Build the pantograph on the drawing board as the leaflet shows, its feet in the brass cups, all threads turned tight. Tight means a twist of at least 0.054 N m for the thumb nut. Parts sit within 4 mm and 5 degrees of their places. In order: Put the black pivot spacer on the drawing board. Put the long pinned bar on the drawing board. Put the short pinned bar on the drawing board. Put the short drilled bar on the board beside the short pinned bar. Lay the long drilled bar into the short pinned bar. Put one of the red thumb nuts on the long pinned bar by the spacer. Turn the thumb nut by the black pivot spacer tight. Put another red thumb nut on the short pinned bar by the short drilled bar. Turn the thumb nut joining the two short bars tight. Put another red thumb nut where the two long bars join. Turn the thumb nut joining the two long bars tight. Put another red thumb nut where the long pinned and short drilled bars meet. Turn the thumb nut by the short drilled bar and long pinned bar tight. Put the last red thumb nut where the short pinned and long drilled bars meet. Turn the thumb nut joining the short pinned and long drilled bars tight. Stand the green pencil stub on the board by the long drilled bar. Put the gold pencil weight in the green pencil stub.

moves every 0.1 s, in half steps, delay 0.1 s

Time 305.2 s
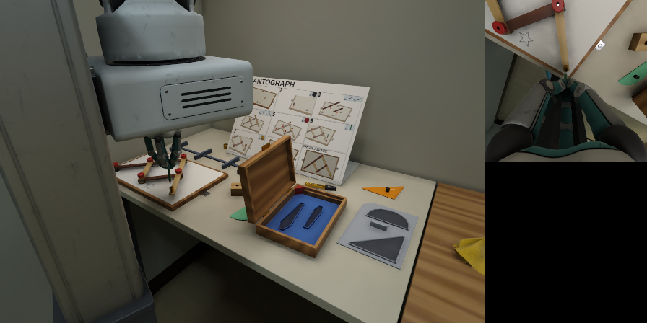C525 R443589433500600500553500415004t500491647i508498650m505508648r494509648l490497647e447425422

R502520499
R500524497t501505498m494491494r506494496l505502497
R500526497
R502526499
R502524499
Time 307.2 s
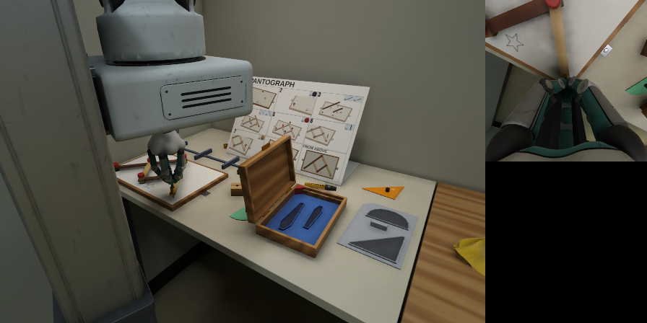C525 R443601433500600500553500415007t500489648i510497649m507510649r493511648l488497648e444437431

Rt500493499i507498499m504505498r496504499l494498499
Rt500496499i505499499m503503499r497502499l496498500
Rm502502499r499501499l499499500
hold
Ri500500499
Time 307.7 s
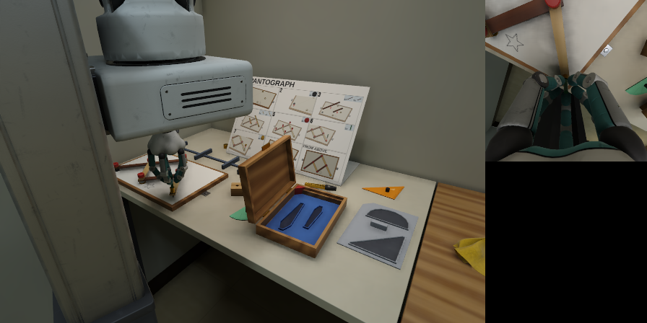C525 R443601433500600500553500415019t500483647i517495647m510514647r490514646l483495647e444437431

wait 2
R500484500t500497500i502499500m501502500r499502500l498499500
R502466503t500494500i506498500m503505500r497505500l494498500
R507456520500496500500t500491500i509497500m505507500r495507500l491497500
R514456542500494500500t500490500i511496500m507509500r493509500l490497500
R523472575500492500500t500491500i509497500m506508500r494508500l491497500
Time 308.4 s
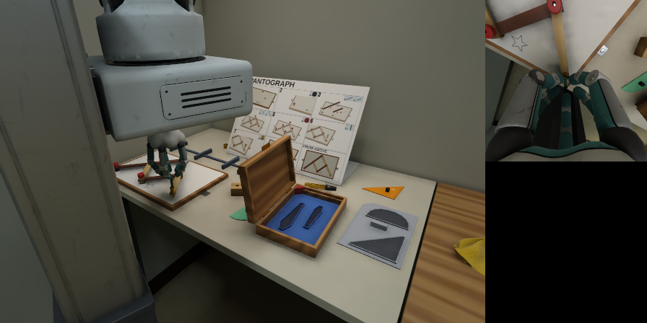C525 R444595435500600500554500416029t500477647i521493646m513518646r487518646l479493647e447431427

R531490602500488500500
R536498615500486500500
R538498621500484500500
R539498623502482499500
R539498623502482499500
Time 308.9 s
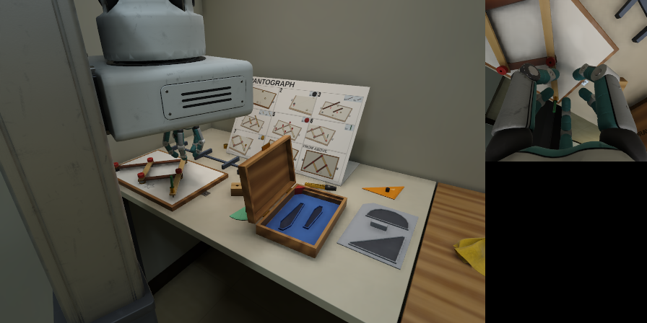C525 R452592462500600500563500422048t500468647i530490646m519526646r481526646l470490647e457432431

R539498623502482499500
R539498623500482500500
R538504621501482502500
R536512620503484500500
R532528611502486499500
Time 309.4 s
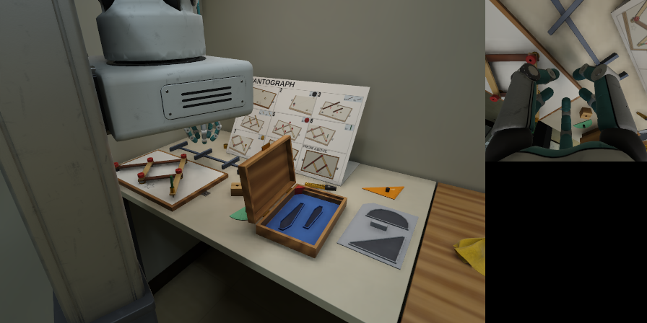C525 R462592496500600499575500434048t500468647i530490646m519526646r481526646l470490647e464445439

R529540596502488499500
R520538567503492500500
R511526539503496500500
R505512516
hold
